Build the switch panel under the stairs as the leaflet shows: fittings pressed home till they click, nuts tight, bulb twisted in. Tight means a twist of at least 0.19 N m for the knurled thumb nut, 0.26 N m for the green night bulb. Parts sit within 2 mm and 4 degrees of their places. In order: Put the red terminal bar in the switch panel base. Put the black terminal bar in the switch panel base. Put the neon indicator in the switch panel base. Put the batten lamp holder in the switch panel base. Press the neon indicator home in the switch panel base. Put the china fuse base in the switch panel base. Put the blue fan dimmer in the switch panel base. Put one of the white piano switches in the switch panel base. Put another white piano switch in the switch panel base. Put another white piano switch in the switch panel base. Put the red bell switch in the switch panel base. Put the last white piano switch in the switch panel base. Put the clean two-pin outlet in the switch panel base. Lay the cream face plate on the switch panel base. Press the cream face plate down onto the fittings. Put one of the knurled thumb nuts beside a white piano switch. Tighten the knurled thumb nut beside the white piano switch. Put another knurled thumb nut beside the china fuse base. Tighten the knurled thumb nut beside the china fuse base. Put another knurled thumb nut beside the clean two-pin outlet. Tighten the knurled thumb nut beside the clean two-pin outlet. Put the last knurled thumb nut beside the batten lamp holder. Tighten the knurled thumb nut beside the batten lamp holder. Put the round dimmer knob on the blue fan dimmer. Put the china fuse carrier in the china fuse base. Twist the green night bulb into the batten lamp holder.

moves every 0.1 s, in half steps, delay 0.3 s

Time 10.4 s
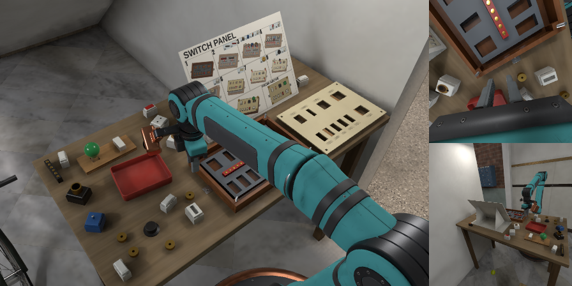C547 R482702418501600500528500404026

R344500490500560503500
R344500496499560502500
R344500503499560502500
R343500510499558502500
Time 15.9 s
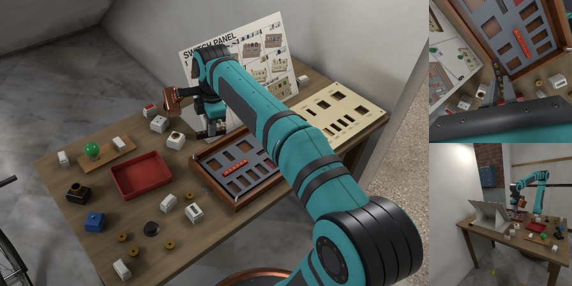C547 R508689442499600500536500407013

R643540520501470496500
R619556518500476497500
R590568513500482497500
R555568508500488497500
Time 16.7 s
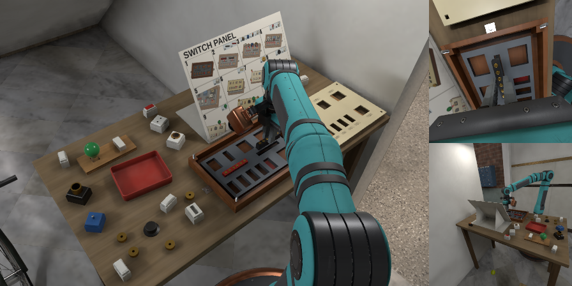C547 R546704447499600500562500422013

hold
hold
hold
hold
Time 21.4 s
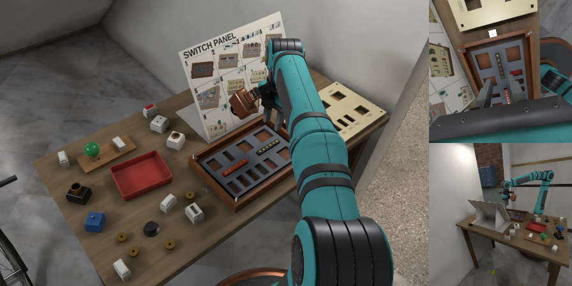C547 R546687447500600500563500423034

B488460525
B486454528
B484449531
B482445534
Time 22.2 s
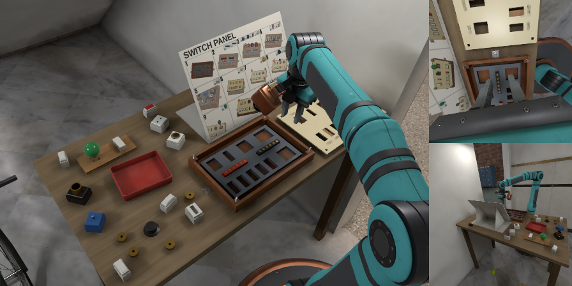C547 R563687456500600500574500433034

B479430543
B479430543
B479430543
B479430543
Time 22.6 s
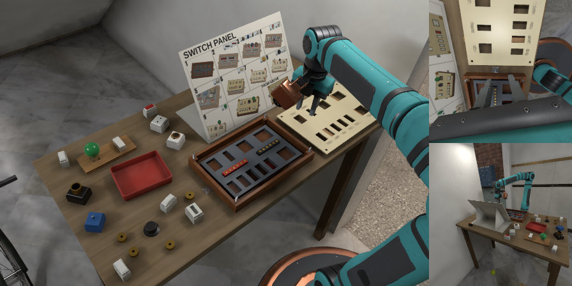C547 R576687465500600500582500442034

B479431542
B480433541
B481437539
B482440537
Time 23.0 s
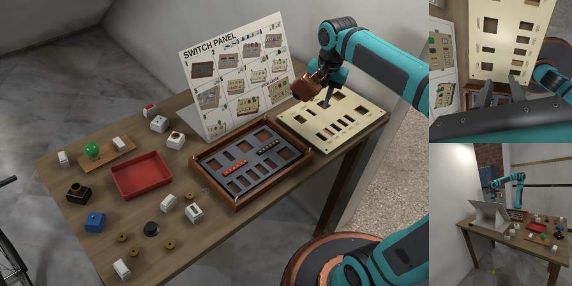C547 R588687477500600500588500453034

B483444534
R501498498 B484449531
B485455528
B487460525
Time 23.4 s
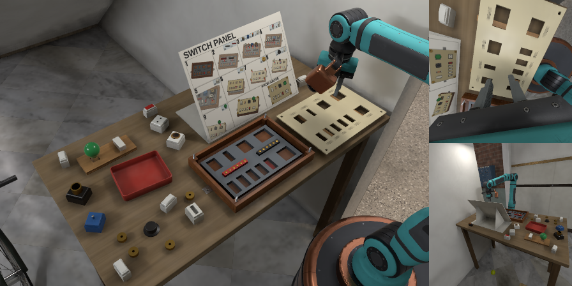C547 R597687488500600500593500463034

B489466521
B491473517
B493480512
B495486508
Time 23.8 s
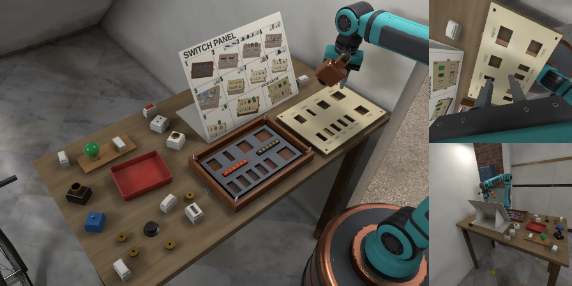C547 R603687496500600500595500470034

B498493504
hold
hold
hold
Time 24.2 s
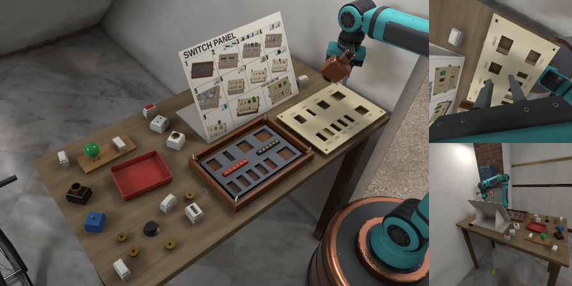C547 R606687500500600500597500474034

hold
R488484524503506500500
R474470551503514500500
R459456580504520498500
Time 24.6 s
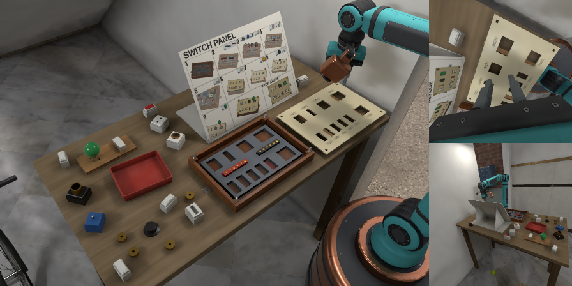C547 R606687500500600500597500474034

R455452592504524498500
R451448597506524499500
R450446598506524499500
R450446598506524499500
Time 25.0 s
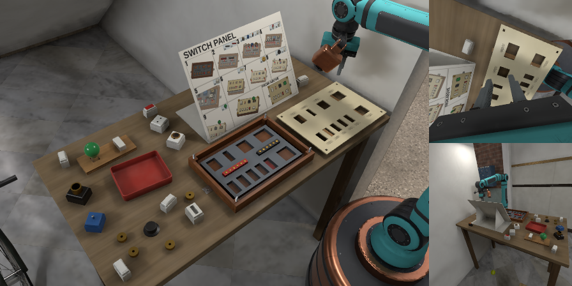C547 R600681512501600501593499464034

R448448597504524498500
R445450597504524498500
R442454595504524498500
R439456595503522500500
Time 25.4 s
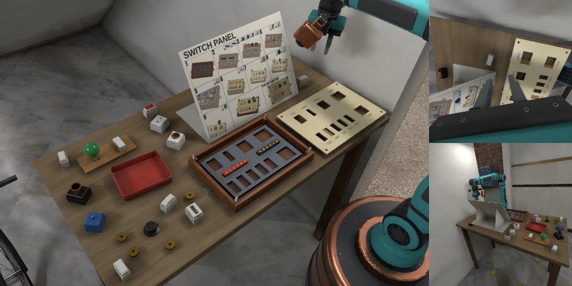C547 R592673527502600504588500452034

R435460591500522500500
R428468591496520502500
R423476587493518505500
R415490581491514508500
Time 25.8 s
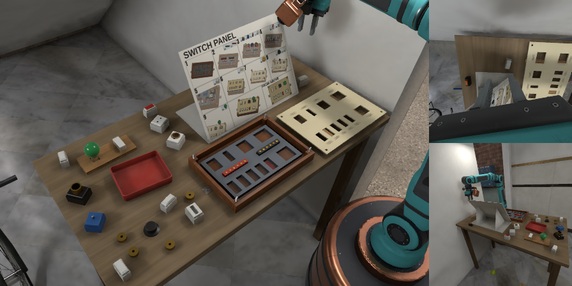C547 R581665544504600504580500440034

R410504574487512513500
R406526566481510518500
R407546556477508522500
R412566540474508526500
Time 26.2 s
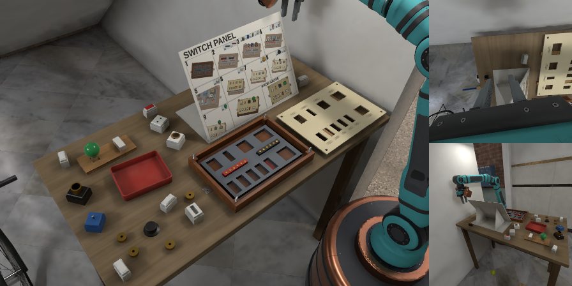C547 R567662560501600499573499432034

R417580523472506529500
R424590508471508530500
R432598499472508532500
R440604485473508530500
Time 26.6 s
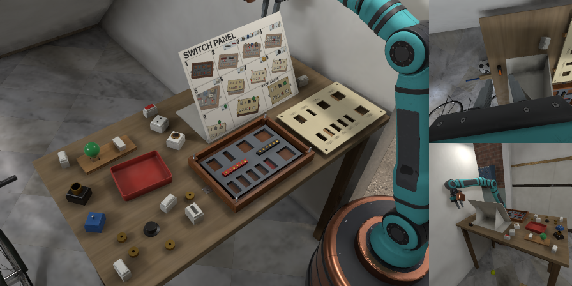C547 R549673570486598483569498428034

R451602471475506531500
R470592451478504528500
R490578436483502525500
R502560437489500520500
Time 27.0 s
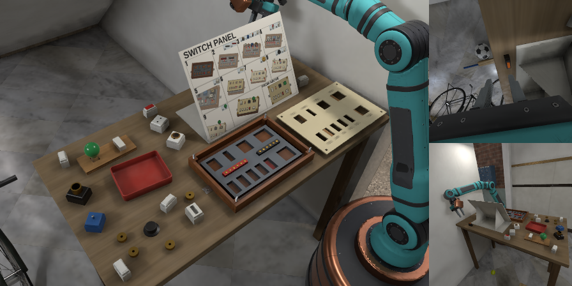C547 R538691569468589469566498425034

R506546454
R504530475498498506500
hold
hold
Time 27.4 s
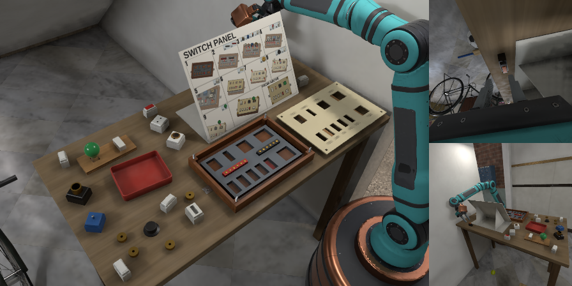C547 R537703559457582462566500425034

hold
R502496497
hold
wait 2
R501496496
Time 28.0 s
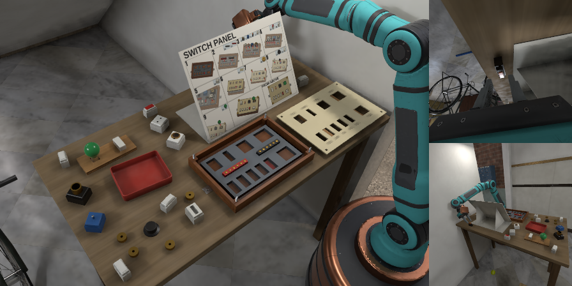C547 R537705558457581461567500425034

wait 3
R502510494
R500524490
R500534490
R501534493
R501524496
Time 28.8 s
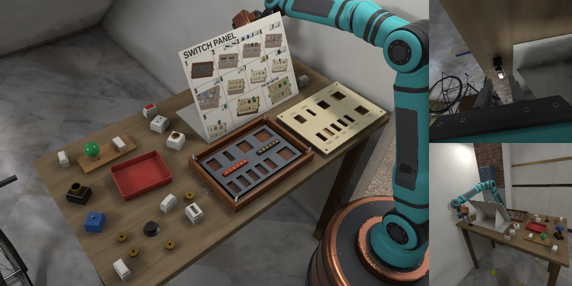C547 R537707558457581461567500425034

R502510497500500500475
R501500498
hold
hold
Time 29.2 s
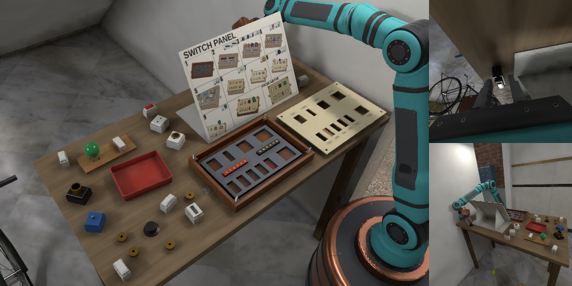C547 R537712557457581461567500425033

R501492498
R502470504501502498500
R504442514504502495500
R509414533506502489500
R516398551509504482500
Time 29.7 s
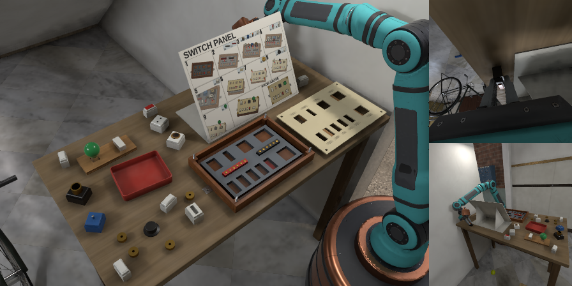C547 R537712557457581461567500425017

R524390560514508476500
R531386558519512469500
R543382545523518465500
R553382530526522462500
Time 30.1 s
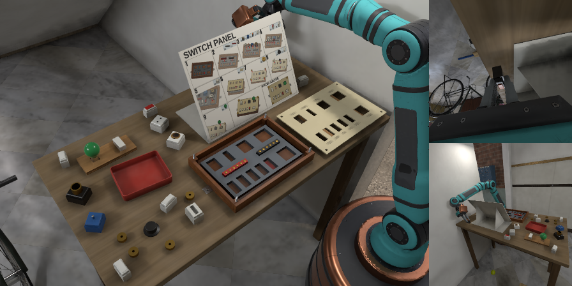C547 R539697564462586465565498424017

R569386509524530463500
R580392490522534463500
R592406468518540468500
R597418449517542473500
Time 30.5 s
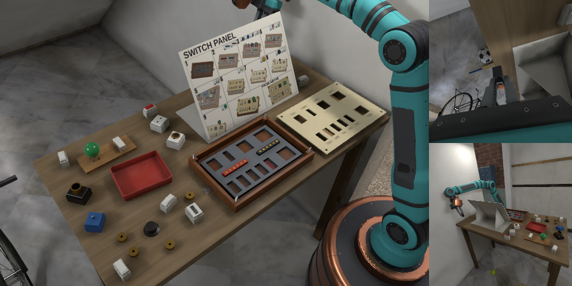C547 R545680571476595478557496418017

R598434432512542479500
R593446416510542485500
R576462399505544491500
R554474384502544497500
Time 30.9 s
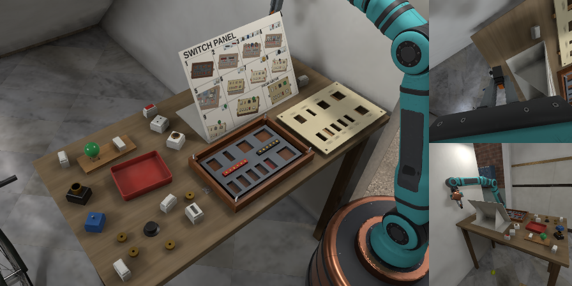C547 R562662567494600494533497406017

R524488373502542504500
R501498370502540507500
R480506369503538512500
R464512372502536514500
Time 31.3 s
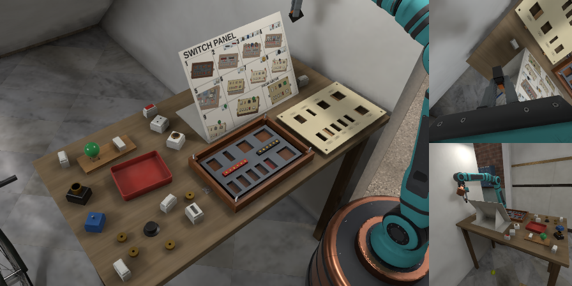C547 R574656549498600498507499400017

R455518374502534517500
R448522379503530518500
R443524383503528518500
R439524384506528518500
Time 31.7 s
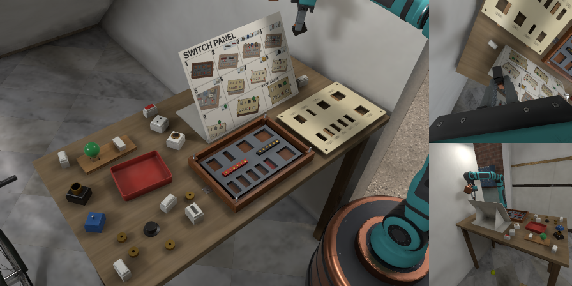C547 R570657527491600502484500401017

R436526385506528518500
R435528386506526518500
R432530389506526518500
R431532391508524519500
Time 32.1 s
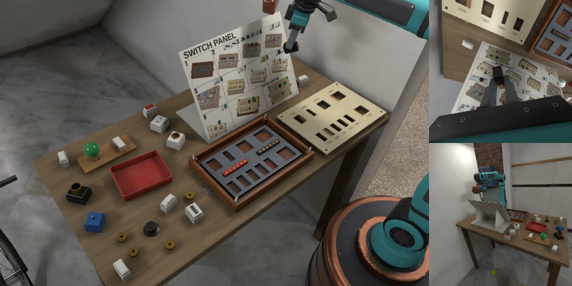C547 R560662506482598507466501406017

R431534394508524519500
R431536394509524517500
R432538397509524517500
R429542397510522516500
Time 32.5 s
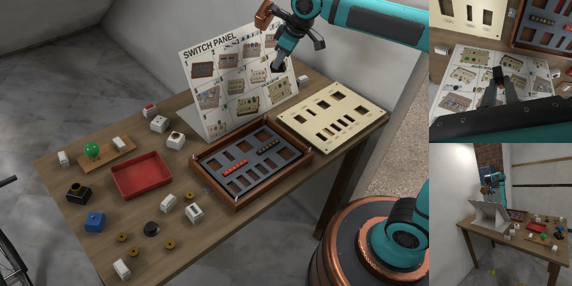C547 R548668487474595515451501413017

R432544399510522516500
R431548401510520516500
R434554403512520514500
R434560406512520514500
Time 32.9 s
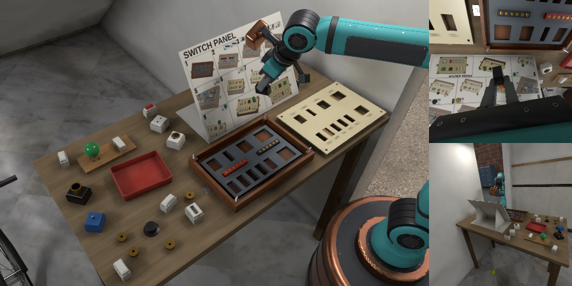C547 R536675469468591526439501421017

R436568410510520513500
R441574417510518510500
R452580428508516509500
R463582444507512508500
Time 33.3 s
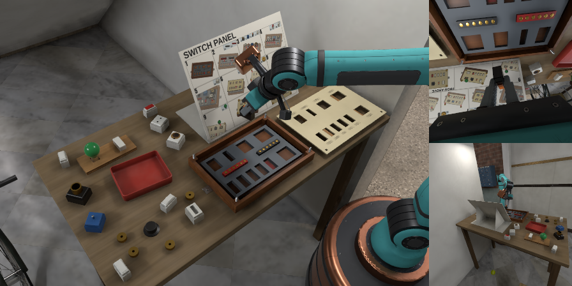C547 R524685453465586537429501430017

R478574464
R489560481503504502500
R498536493
hold
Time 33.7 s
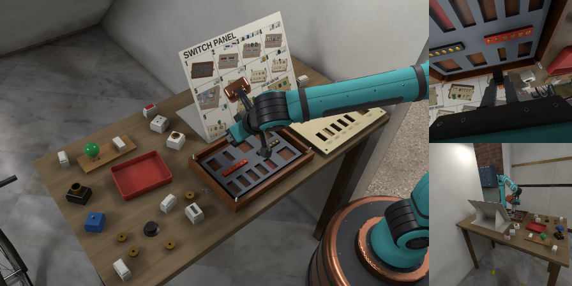C547 R515700441464582545422500437017

hold
hold
R502498501
hold
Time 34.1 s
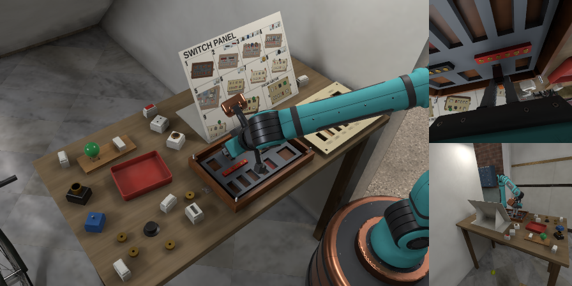C547 R514706439464581546422501438017

hold
R502498504
hold
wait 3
R503500500499500502500
